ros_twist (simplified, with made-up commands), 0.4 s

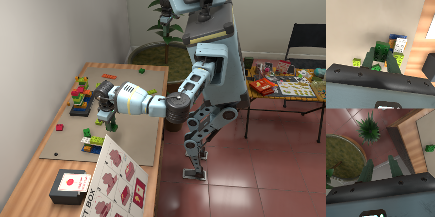R 338 -297 202, 0 0 -100, 19 98 0, 39. L 450 541 118, 0 -1 -100, 13 99 -1, 30. Base. Camera 77 1271 963, 13 -72 -68, -98 -18 1

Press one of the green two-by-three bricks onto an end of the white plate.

right_twist: {linear: {x: 0.000, y: 0.000, z: 0.000}, angular: {x: 0.00, y: 0.00, z: 0.00}}
right_gripper: {position: 0.039}
left_twist: {linear: {x: -0.025, y: 0.135, z: -0.045}, angular: {x: 0.00, y: 0.00, z: 0.20}}
left_gripper: {position: 0.020}
cmd_vel: {linear: {x: 0.000, y: 0.000}, angular: {z: 0.000}}
